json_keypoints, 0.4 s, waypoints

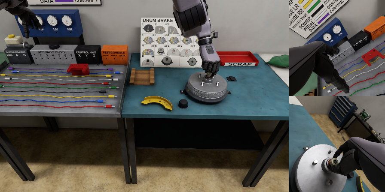R 230 -532 126, 0 1 -100, -94 -34 0, 11, tips 15 28 125, 22 65 126, 5 44 74, -11 40 66, -27 38 59. L 335 327 300, 0 0 -100, -100 0 0, 96, tips 15 12 123, 26 -105 124, 5 -106 125, -16 -106 122, -40 -102 103. Base. Camera -588 -223 635, 78 1 -63, 1 -100 -1
{"right": {"points": [229.5, -533.2, 245.5, 244.3, -527.0, 125.6, 215.3, -537.6, 125.4], "thumb": [14.9, 28.5, 125.1], "index": [22.0, 64.8, 126.3], "middle": [5.0, 43.8, 73.9], "ring": [-11.3, 39.6, 66.0], "little": [-27.1, 37.8, 59.2]}, "left": {"points": [334.9, 327.4, 420.2, 276.9, 327.4, 300.2, 392.9, 327.4, 300.2], "thumb": [15.0, 12.0, 123.1], "index": [25.9, -105.4, 124.4], "middle": [5.0, -106.2, 125.3], "ring": [-16.1, -106.3, 121.7], "little": [-39.7, -102.0, 103.2]}, "base": [0.0, 0.0, 0.000]}

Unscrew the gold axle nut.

{"right": {"points": [226.9, -536.3, 244.7, 230.9, -526.2, 124.7, 224.4, -545.1, 124.6], "thumb": [16.8, 46.8, 118.9], "index": [21.0, 46.5, 119.2], "middle": [5.0, 43.8, 69.3], "ring": [-11.3, 40.0, 61.2], "little": [-27.1, 37.7, 56.2]}, "left": {"points": [334.7, 327.6, 420.3, 276.7, 327.6, 300.2, 392.7, 327.6, 300.3]}, "base": [0.1, 0.1, 0.000]}
